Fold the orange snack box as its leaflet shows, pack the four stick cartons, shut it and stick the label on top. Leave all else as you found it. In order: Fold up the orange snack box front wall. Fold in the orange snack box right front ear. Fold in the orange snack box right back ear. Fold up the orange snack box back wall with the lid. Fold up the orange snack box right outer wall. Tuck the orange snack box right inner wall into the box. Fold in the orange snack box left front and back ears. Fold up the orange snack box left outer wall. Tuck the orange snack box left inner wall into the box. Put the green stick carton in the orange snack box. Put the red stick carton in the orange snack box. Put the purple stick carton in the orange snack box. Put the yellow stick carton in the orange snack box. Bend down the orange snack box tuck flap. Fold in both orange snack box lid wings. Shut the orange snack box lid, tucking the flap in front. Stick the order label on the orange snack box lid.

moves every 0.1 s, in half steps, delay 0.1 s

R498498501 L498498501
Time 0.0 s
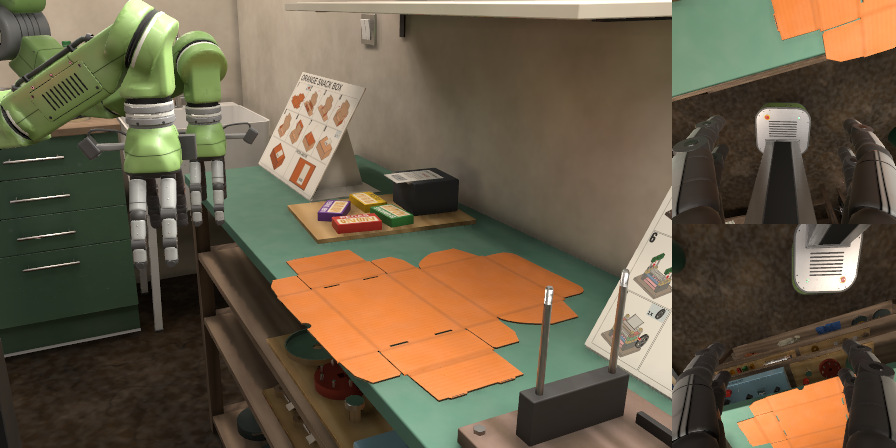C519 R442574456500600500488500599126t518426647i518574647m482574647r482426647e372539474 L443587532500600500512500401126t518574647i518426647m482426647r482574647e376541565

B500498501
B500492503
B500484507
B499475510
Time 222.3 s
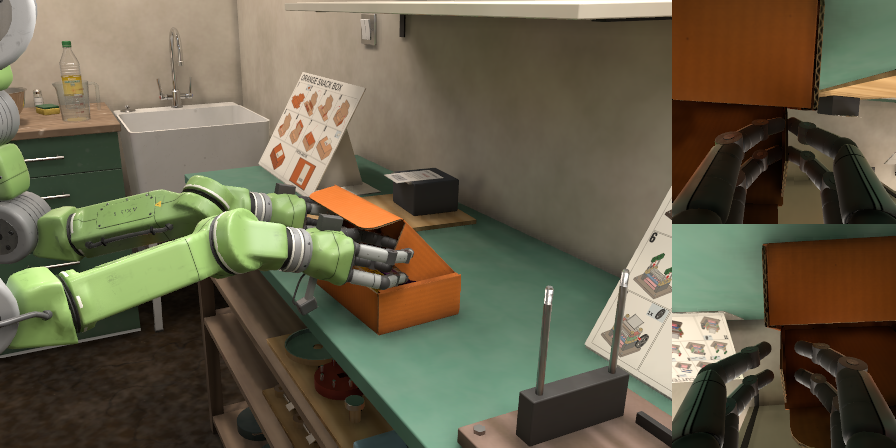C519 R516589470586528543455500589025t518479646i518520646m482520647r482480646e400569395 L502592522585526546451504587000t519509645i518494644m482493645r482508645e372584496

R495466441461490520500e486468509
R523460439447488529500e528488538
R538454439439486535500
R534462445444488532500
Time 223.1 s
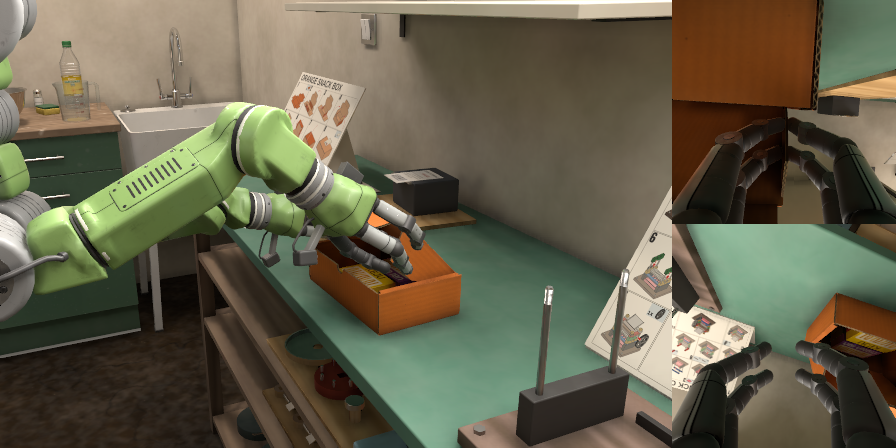C519 R519580452569567529441528576026t518479646i518521646m482521647r482479646e410563404 L502592522585526547451504587000t518509645i518494644m482493645r482507644e372583496

hold
R508482507492490506500t500495500i500505500m500506500r500495500
R526448523472468520500t500489500i500511500m500511500r500489500 Lt500493497
R538420540459450530500t500488500i500512500m500512500r500488500e646438563
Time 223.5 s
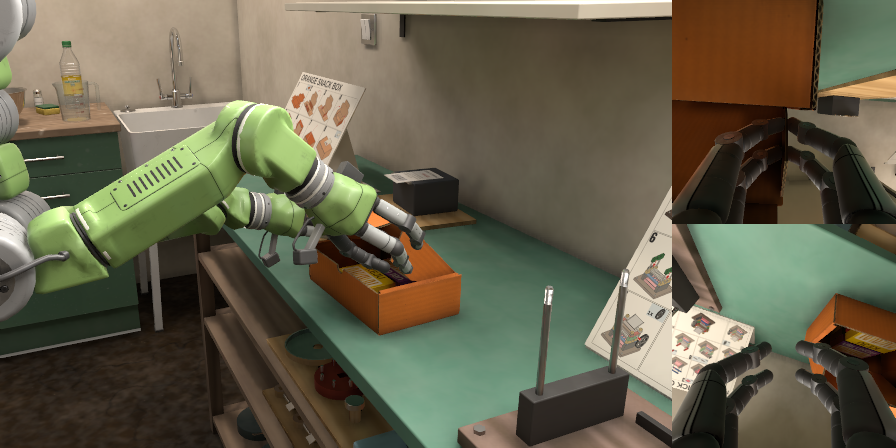C519 R520578453565570529437529572030t518477646i518523646m482523647r482477646e417560407 L501592522585526547451504587000t518509645i518494644m482493645r482507644e372583496

R537414547456440534500e659420568 Le500504500
R523432551462438533500e639414562 Lt500494497i500506498m500509496r500493497
R499456560476434533500e607420550 Le500508500
R479476574491430533500 Lm500508496
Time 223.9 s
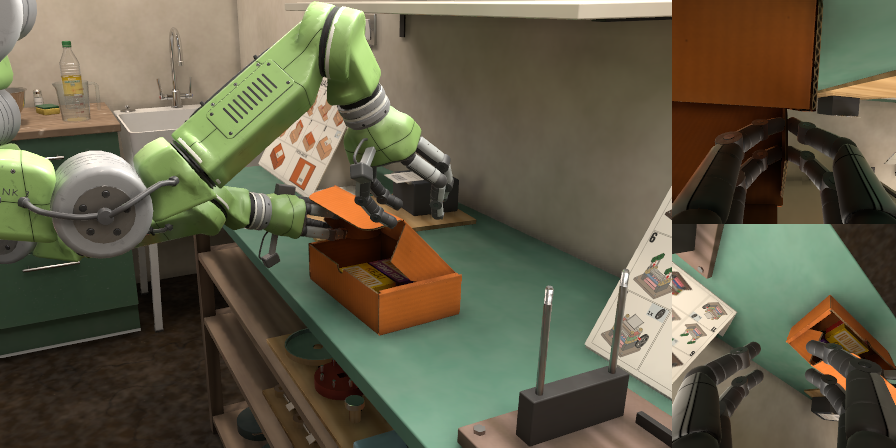C519 R526564463535590528408526531051t518466646i518533646m482533647r482467646e445544420 L502592522584526547451504587000t518509645i518494645m482493645r482507644e372583496

R456502582502428534500 Lm500509496
R447512590511428534500
R443522592515428537500 L497500499
R450524583515436533500
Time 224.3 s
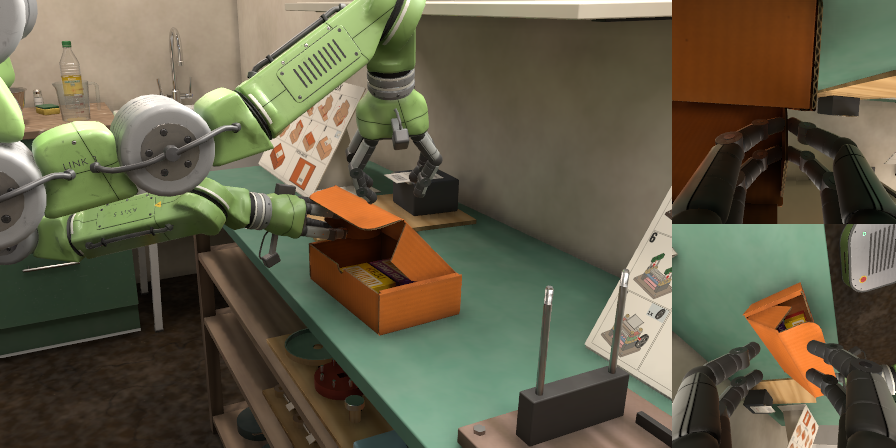C519 R516564481496593537402503481051t518466646i518534646m482534647r482466646e456533427 L502592522585526547451504587000t518509645i518494645m482493645r482507645e372584496

R465530558510458522500
R478538530506478513500
R489542509
R495536503
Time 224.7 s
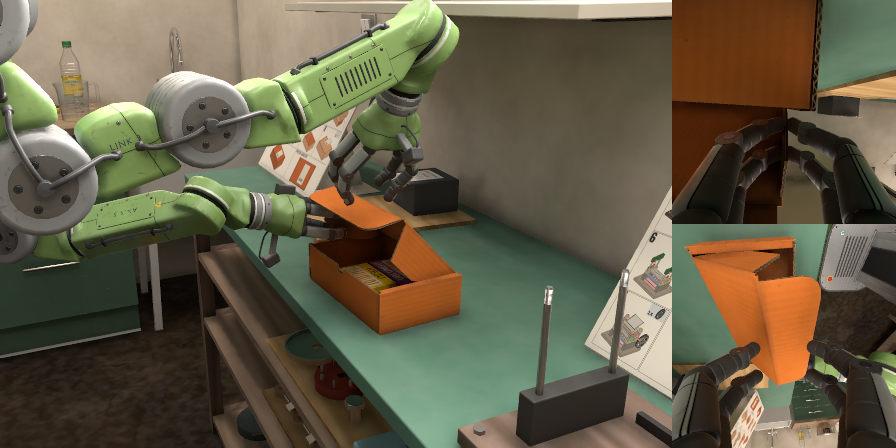C519 R510569491473588538411491456051t518466646i518534646m482534647r482466646e461531431 L502592522585526547451504587000t518509645i518494645m482493645r482507645e372584496

R497522499
hold
hold
Lt500496498i500504498m500506497r500495498
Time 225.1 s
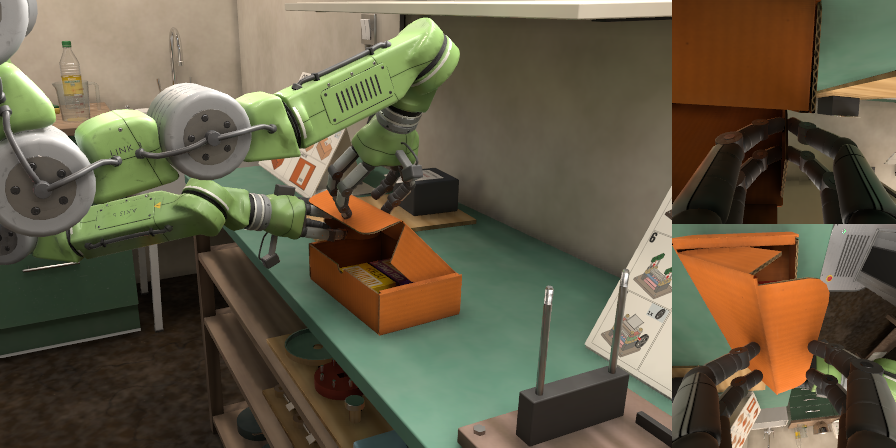C519 R510574491472588538411491455052t518466646i518535646m482534647r482466646e461534431 L501592522585526547451504587000t518509645i518494645m482493645r482507645e372584496

Rt501499500 Lt500499500i500501500m500501500r500499500
Lt500501500i500499500m500499500r500501500
Lt500501500i500498500m500499500r500502500
Ri500499501 Lt500502500i500497500m500498500r500502500
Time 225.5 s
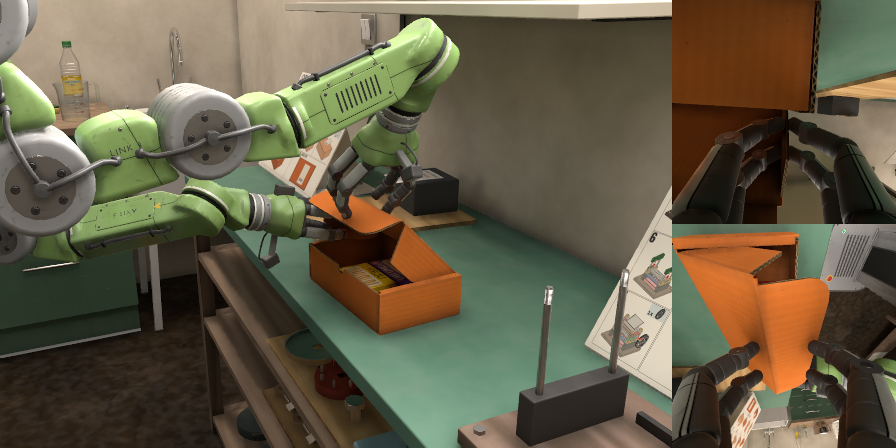C519 R510574491472588538411491455053t519465646i518535646m482534647r482466646e461534431 L501592522585526547451504587002t518511646i518493645m482491645r482509645e372584496

Rt500500501 Lt500502500i500497500m500497500r500503500
Lt500508500i500490501m500491501r500508501
Lt500509500i500489501m500488501r500509501
Lt500506500i500490501m500487501r500508501
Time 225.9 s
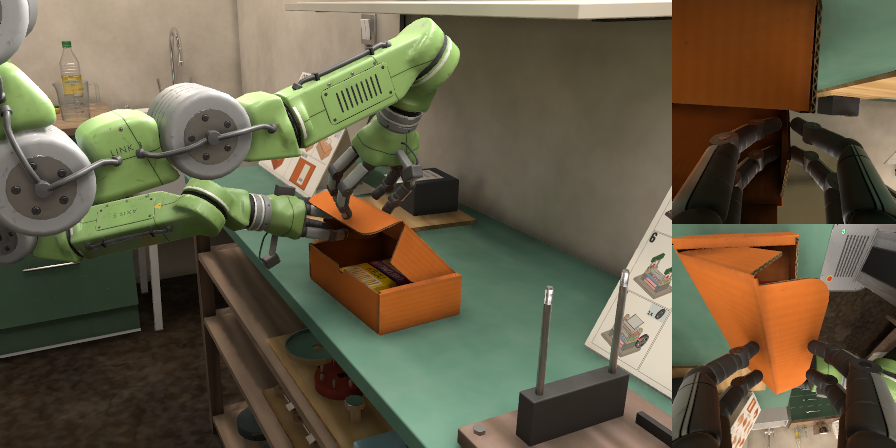C519 R510574491472588538411491455053t519465647i518534647m482534647r482466646e461534431 L502592522585526547451504587017t518518646i518485646m482484646r482515646e372584496

Rt500501500 Lt500502501m500490501r500505501
L489494494t500501501m500493501
L460488481502504504500
Ri500498500 L435480468505506506500r500501500
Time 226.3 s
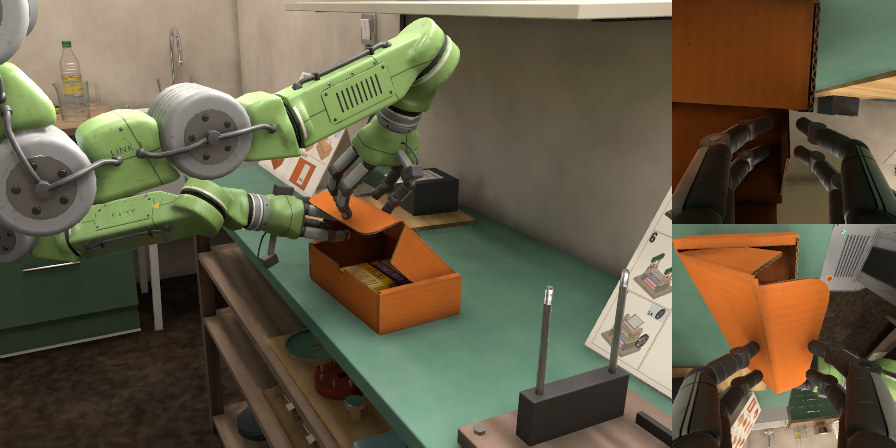C519 R510574491472588538411491455053t519466647i518535647m482534647r482466646e461534431 L500592522585526546451504587025t518521647i518480646m482475647r482520646e371584496

Rt500500499 L424476469505508511500m500501500
L431472490506508522500
Rt499501499i500498499 L446466525506510541500m500504500
L461462553508512560500m500504500
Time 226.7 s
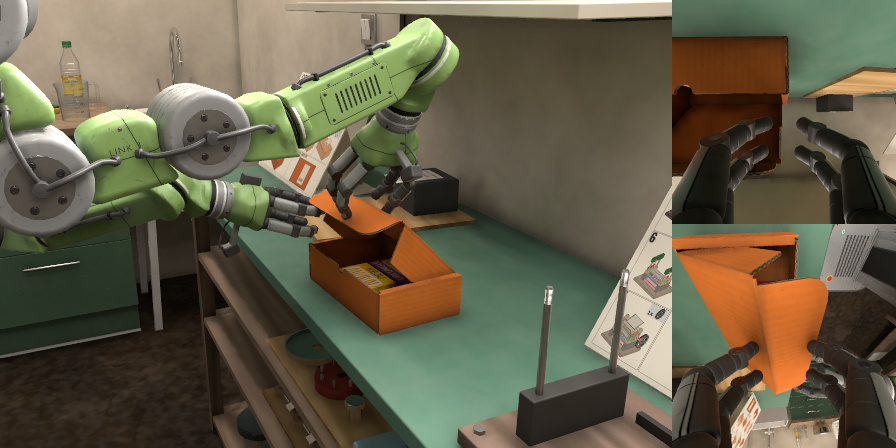C519 R509574491472588538411491455052t518465646i518534647m482534647r482466646e461534431 L485586519582538542457492590026t518521647i518480646m482474647r482521646e359581497

L469456567508514571500m500505500
L476460562508512565500m500504499
L484474538505508540500m500502500
Rt501502501i500499500
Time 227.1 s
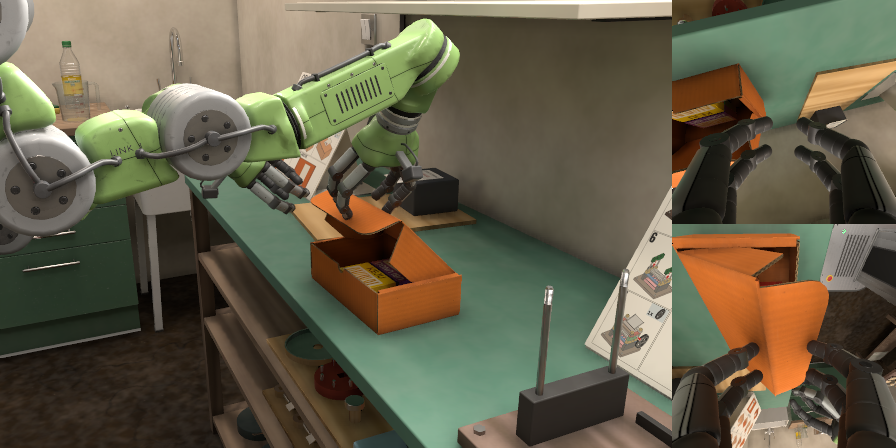C519 R510574491472588538411491455052t518466646i518534646m482534647r482466646e461534431 L480580530565566539473473592026t518521647i518480646m482479647r482521646e374579496

hold
Ri500500501
Ri500501500
Ri500501500
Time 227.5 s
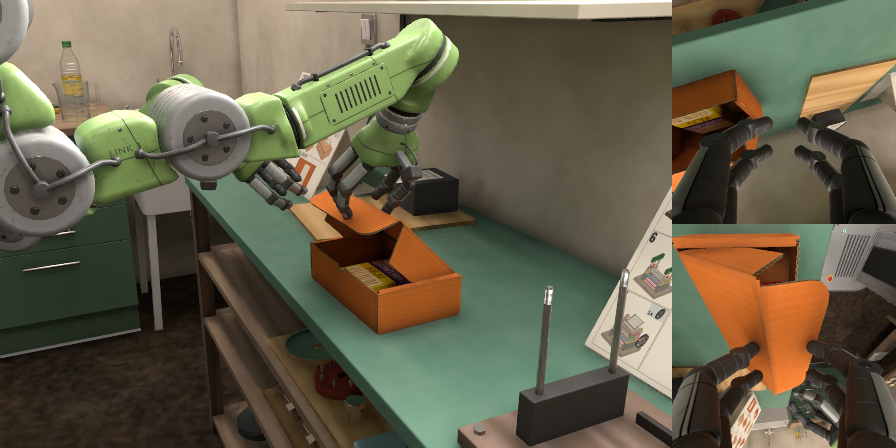C519 R510574491472588538411492455051t518466647i518533647m482534647r482466646e461535431 L479580530564566539473473592026t518521647i518480646m482479647r482521646e374579496

L512500512501510506500t500504500i500495500m500496500r500504500
L548502546501538522500t500510500i500490500m500490500r500510500
L580502578502564532500t500514500i500485500m500485500r500515500
L595502593503576536500t500517500i500483500m500482500r500518500
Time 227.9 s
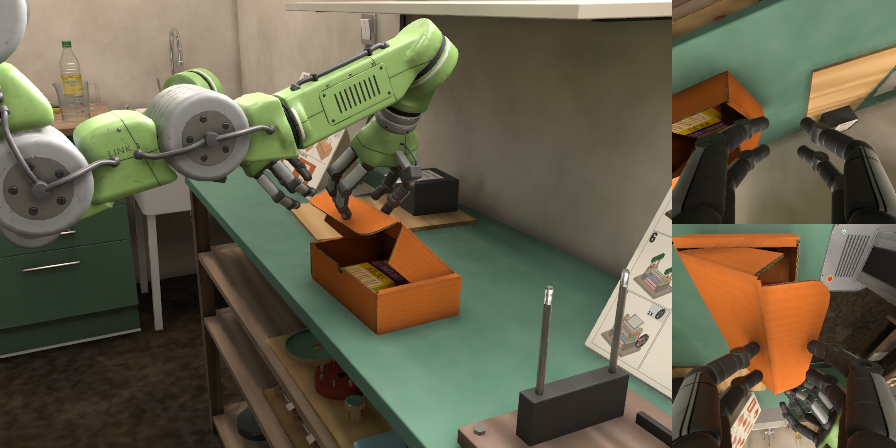C519 R509574491472588539411492455052t518466647i518534646m482534647r482466646e461535431 L488581538562574524498470595044t518530647i518471646m482471647r482529647e388577501

Rt500502499 L599502586505576535500t500517500i500481500m500482500r500519500
L602498568506568528500t500518500i500481500m500481500r500519500
L606498539507560519500t500518500i500481500m500481500r500519500
Rt501499500 L613498507510550508500t500517500i500481500m500481499r500518500
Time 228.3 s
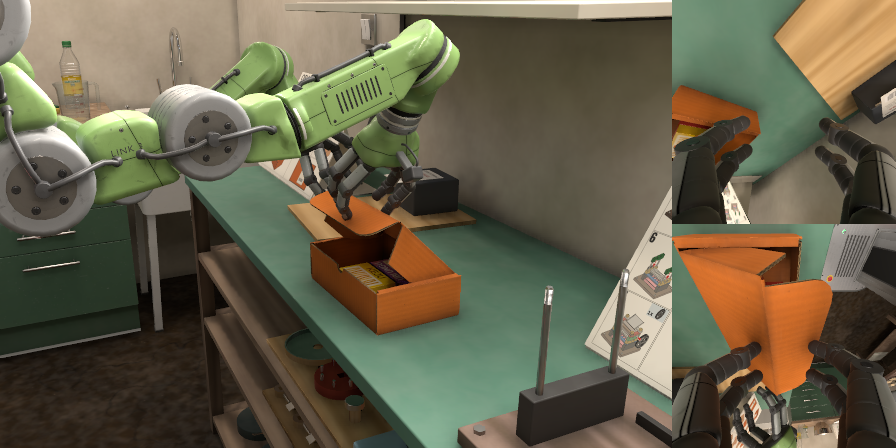C519 R510574492472588538411491455051t518468646i518535646m482534647r482466646e461535431 L509582552551586499549472583089t518553647i518448647m482448647r482552647e416563519

Ri500499500 L621498481513542499500t500515500i500482500m500482499r500518500
L624500469512538492500t500513500i500484499m500484499r500516499
Rt500499500 L622504459511534491500
L609510450509528491500t500507500i500495500m500495500
